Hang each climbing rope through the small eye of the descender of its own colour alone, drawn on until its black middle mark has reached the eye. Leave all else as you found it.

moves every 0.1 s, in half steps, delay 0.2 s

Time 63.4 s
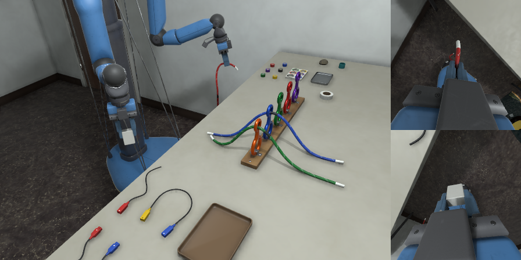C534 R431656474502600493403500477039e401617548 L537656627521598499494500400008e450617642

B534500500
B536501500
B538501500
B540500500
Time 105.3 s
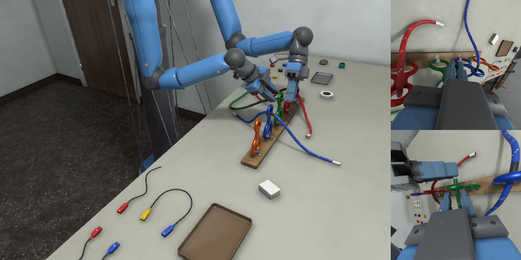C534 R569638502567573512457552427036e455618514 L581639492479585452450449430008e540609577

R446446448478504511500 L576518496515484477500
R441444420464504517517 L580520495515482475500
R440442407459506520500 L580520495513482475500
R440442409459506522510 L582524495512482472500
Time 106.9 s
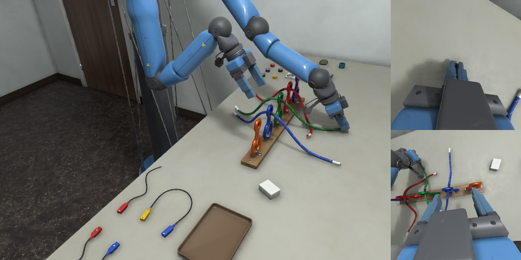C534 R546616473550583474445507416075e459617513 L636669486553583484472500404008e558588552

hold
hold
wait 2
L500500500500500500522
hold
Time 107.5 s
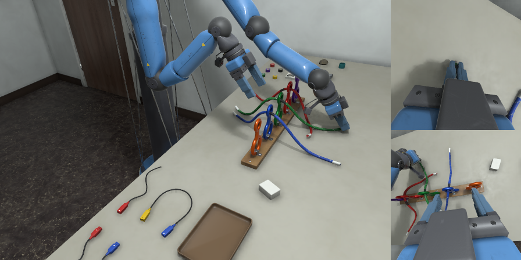C534 R546616473550583474445507416075e459617513 L636669486553583484472500404008e558588552

hold
hold
hold
hold
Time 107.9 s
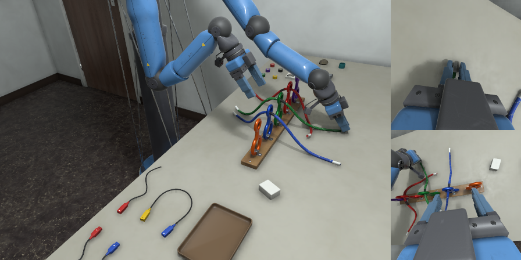C534 R546616473550583474445507416075e459617513 L636669486553583484472500404030e558587552

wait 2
L496496501
L486480505
L475464510
L464456517501500504503
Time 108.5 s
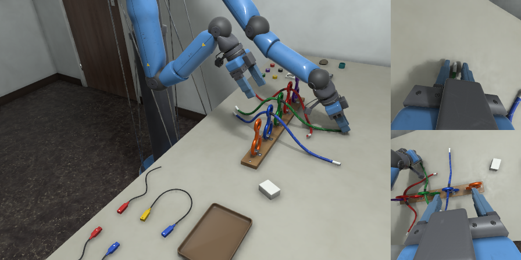C534 R546616473550583474445507416075e459617513 L635668486553583484472500404030e557588552

L450456532502504517500
L440456546501510525504
L431454556502512532500
L421448563502514540505
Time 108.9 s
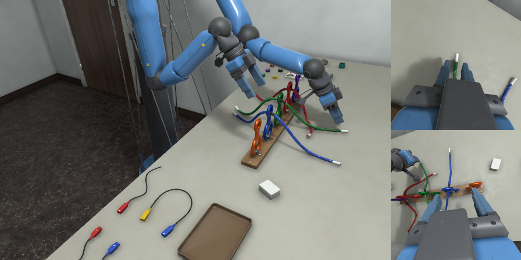C534 R546616473550583474446507416075e459617513 L626658491546587484470498405030e547602565

L413444567499516541500
L410442571499516541500
L421448563500514537500
L439460548500512531500
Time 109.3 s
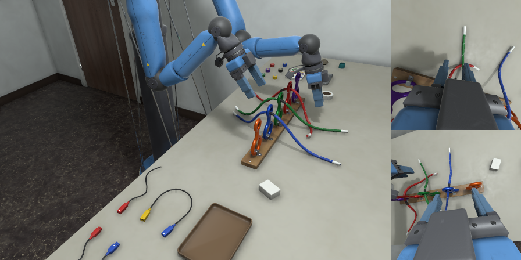C534 R546616473550583474446507416075e459617513 L610648504522595480462489408035e544607573

L461476531501508521500
R501500498 L484490512
hold
hold
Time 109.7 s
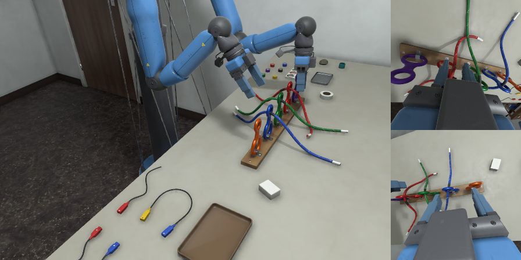C534 R546616473550583474446507416075e459617513 L596639515498598478457479412035e542610578

L500502500
L499520496499500502500
L498538491499500502472
L498544491
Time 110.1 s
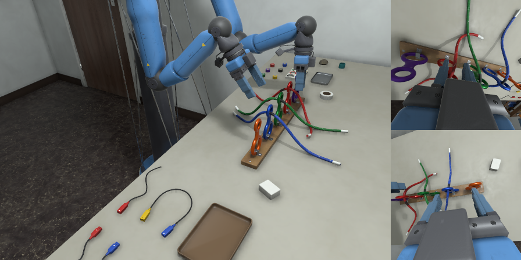C534 R546616473550583474445507416075e459617513 L596639514498598478457479412035e542609578

L498538491500500500465
L499520496
hold
hold
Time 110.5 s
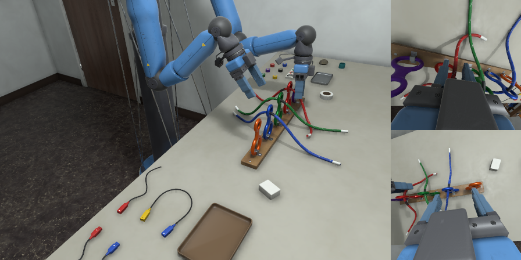C534 R546616473550583474445507416075e459617513 L596648513497598479457479412021e541610579

L502502499
L515510492
L528518483
L532524480
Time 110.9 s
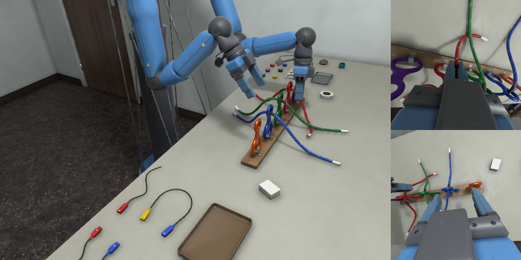C534 R546616473550583474445507416075e459617513 L596649512497598478457479412010e542609578

L534524480
L536524481
L535524478
L532522480
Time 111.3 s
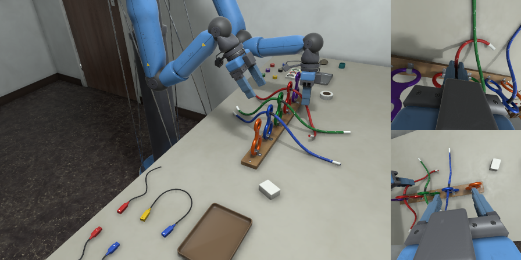C534 R546616473550583474445507416075e459617513 L603654508496598479457479412010e547607575

L529518483
L509504496
L485490510
L475484516
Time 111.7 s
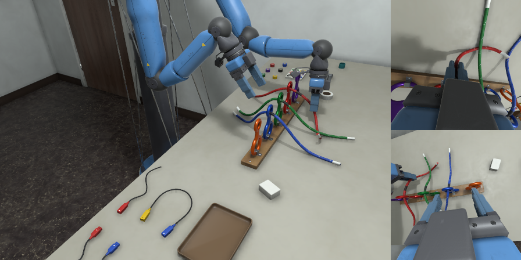C534 R546616473550583474445507416075e459617513 L610659504496598479457479412010e553602570

L477484516
L485490510
L495498503499500502520
hold
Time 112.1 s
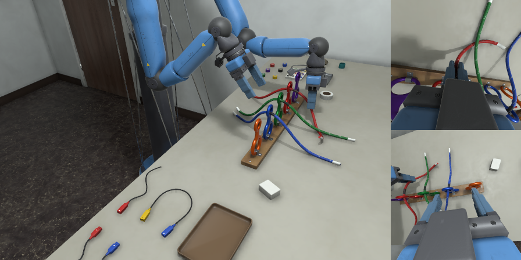C534 R546616473550583474445507416075e459617513 L606656507497598478458479412010e548605573

L501500498500500500500
hold
hold
hold
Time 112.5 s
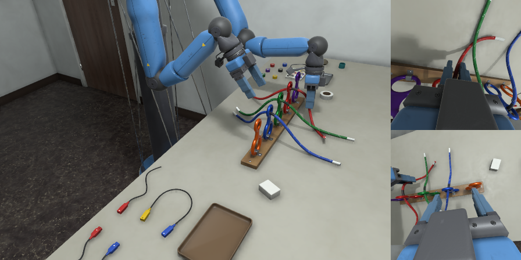C534 R546616473550583474445507416075e459617513 L606656507496598478458479412030e549605573

hold
hold
L501494502500500500507
L502468509
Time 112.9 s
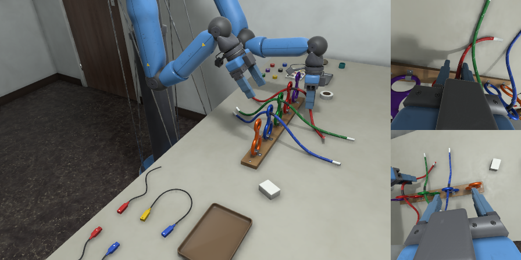C534 R546616473550583474445507416075e459617513 L606656507497598478458479412030e549605573

L500438516501500498518
L487418532497502489500
L473412545493504479529
L460414555491504471500
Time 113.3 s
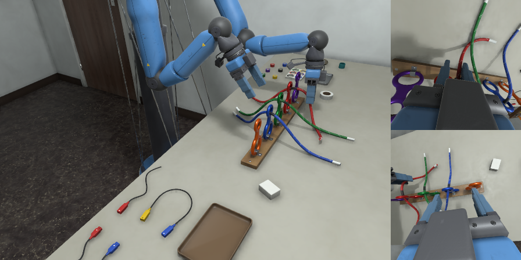C534 R546616473550583474445507416075e459617513 L606649509497598478457479412030e549606574

L452418563489504464513
L448424571488506459500
L446432568491506458505
L455446558493504465500
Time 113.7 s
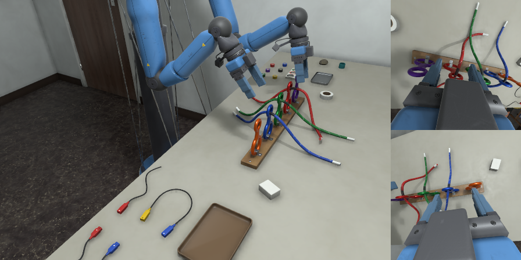C534 R546616473550583474446507416075e459617513 L596627523521593470449484415070e531615589

L467460545495502474500
L482480522496502484500
L495494505
L502500501
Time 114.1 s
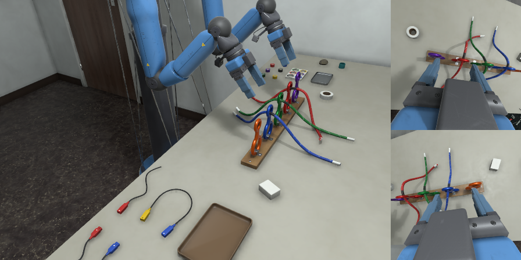C534 R546616473550583474446507416075e459617513 L587616534542583464444492417075e519617600

hold
hold
hold
hold
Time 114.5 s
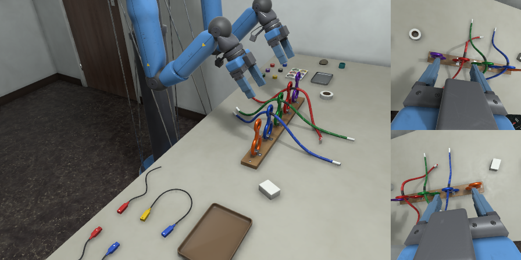C534 R546616473550583474445507416075e459617512 L587616534542583463444492418075e519617600

hold
hold
hold
hold
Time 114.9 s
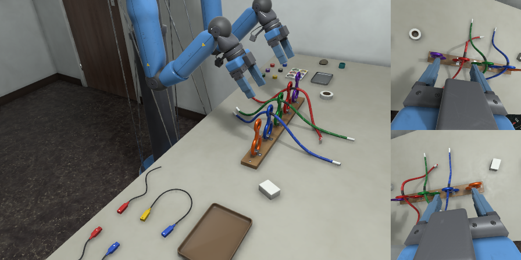C534 R546616473550583474445507416075e459617513 L587616535542583463444492418075e519617600

hold
hold
hold
hold
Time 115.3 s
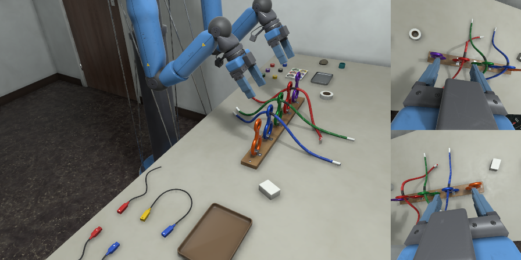C534 R546616473550583474445507416075e459617513 L587616535542583463444492418075e519617600

hold
hold
hold
hold
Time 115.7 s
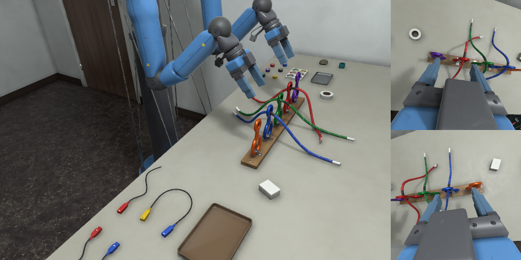C534 R546616473550583474445507416075e459617513 L587616535542583463444492418075e519617600

done
